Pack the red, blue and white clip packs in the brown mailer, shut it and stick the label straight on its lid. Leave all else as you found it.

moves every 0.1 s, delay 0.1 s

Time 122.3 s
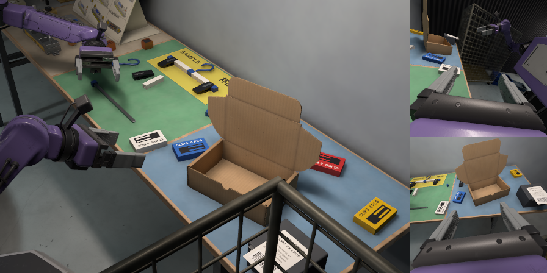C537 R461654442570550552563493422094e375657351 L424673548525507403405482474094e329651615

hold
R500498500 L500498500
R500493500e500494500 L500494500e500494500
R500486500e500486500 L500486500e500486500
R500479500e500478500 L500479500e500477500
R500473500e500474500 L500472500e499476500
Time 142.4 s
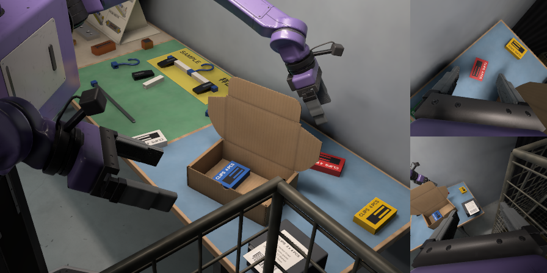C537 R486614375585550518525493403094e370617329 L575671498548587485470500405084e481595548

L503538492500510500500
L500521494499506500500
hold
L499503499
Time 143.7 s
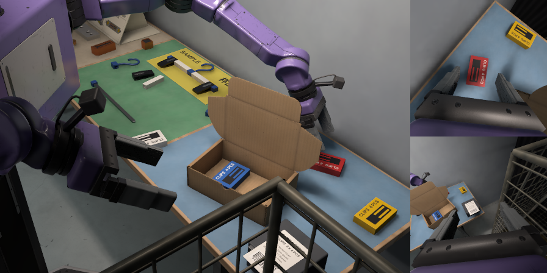C537 R486614375585550518525493403094e370617329 L577689495545587478456500410081e485608543

L510534494500500500497
L508528495
L507522497500499499497
L506516498
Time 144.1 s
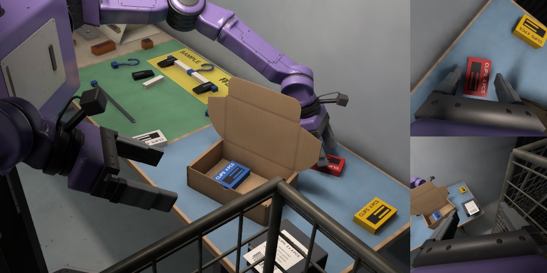C537 R486614375585550518525493403094e370617329 L580700493544587478456499410075e486617535

L504511499500500499497
L502508498
L501504500500500500497
hold
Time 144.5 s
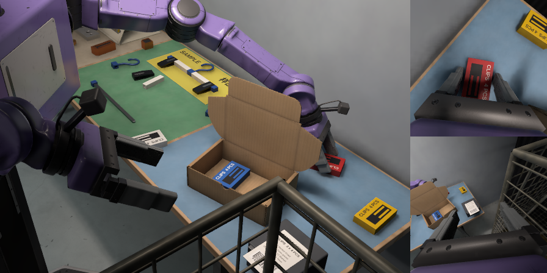C537 R486614375585550518525493403094e370617329 L582705492545587478456500410069e486622531

L501499500500500500497
hold
L500500500500500500497
hold
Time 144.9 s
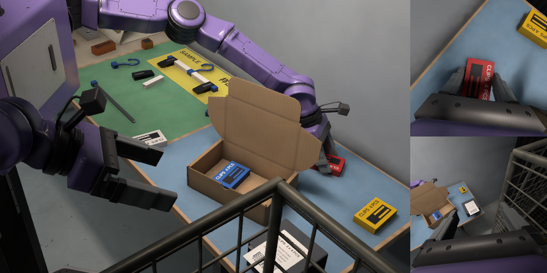C537 R486614375585550518525493403094e370617329 L582706492545587478456500410063e486623530

L500500500500500500497
hold
hold
hold
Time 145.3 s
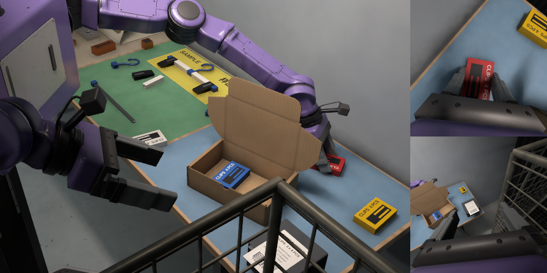C537 R486614375585550518525493403094e370617329 L582706492545587478456500410058e486623530

hold
L499494500
L499486500
L500473501
L500462501500499500500
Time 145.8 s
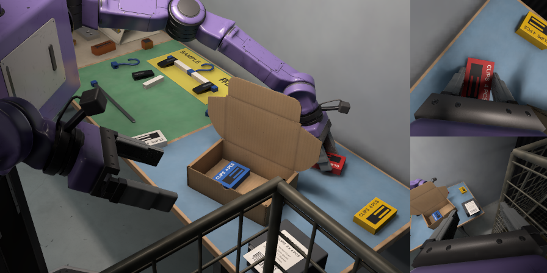C537 R486614375585550518525493403094e370617329 L582703492545587478456500410058e486621531

L500450502500497500500
L499443503500494500500
L498437505500489500500
L497433505500486500500
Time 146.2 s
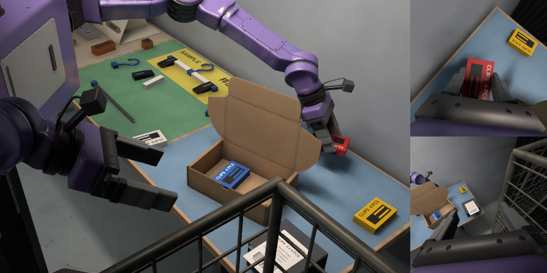C537 R486614375585550518525493403094e370617329 L582687493546586480460500408058e486611537

L493431502500483501500e493451507
L490430500500482501500
L485432495501481501500
L481433490501481500500
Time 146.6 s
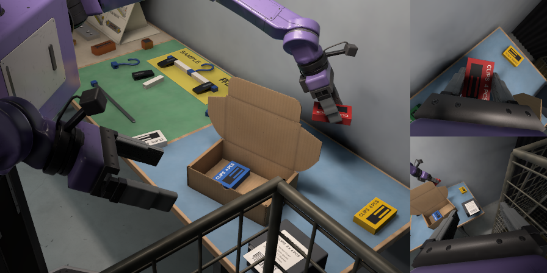C537 R486614375585550518525493403094e370617329 L581666494549587487476499403058e484595541

L476437484501482500500
L471440479500482500500
L466446474500482501500
L461452468500481501500
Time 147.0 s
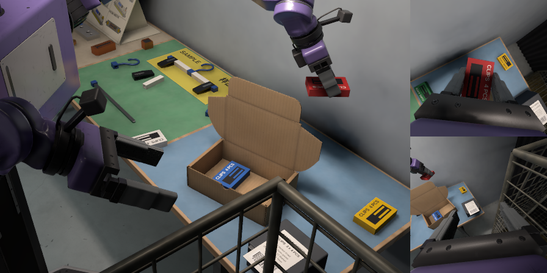C537 R486614375585550518525493403094e370617329 L572642488550586500500500400058e480580539

L457461463500481501500
L453471459500481500500
L450484457500482500500
L449497457501482501500
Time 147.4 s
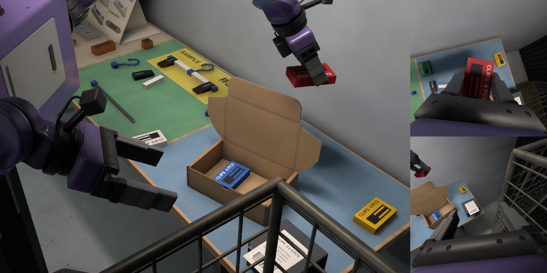C537 R486614375585550518525493403094e370617329 L557629476549586511522499402058e475568533

L450513459501482501500
L453527463500481501500
L460542471500482500500
L466553479500482500500
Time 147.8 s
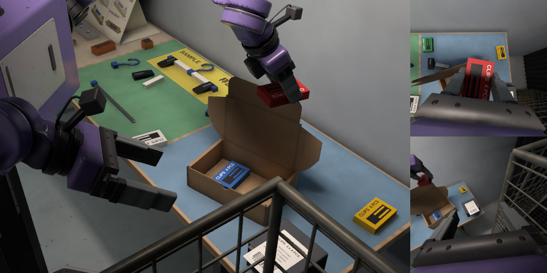C537 R486614375585550518525493403094e370617329 L541634462545587521543500410058e473564521

L475562489500482501500e511519470
L482566497500482501500
L490568505500482500500
L495569510500482500500
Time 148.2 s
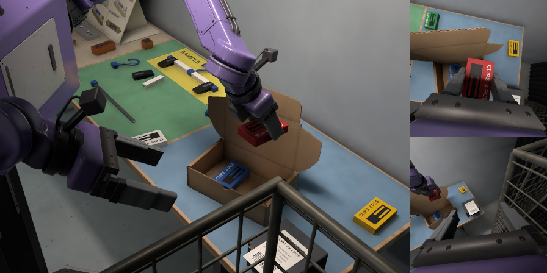C537 R486614375585550518525493403094e370617329 L532654458539587531561501421058e477569510

L499567515500482500500
L502562517499483500500
L503549516499487500500
L503535512499491500500
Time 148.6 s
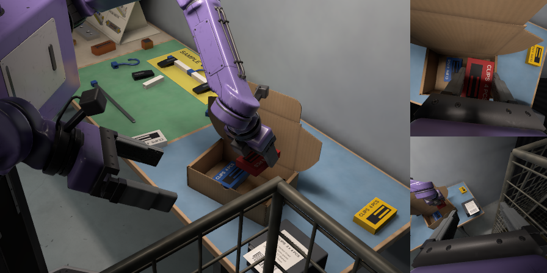C537 R486614375585550518525493403094e370617329 L532677463532587539576500436058e483582505

L502518507
hold
hold
hold
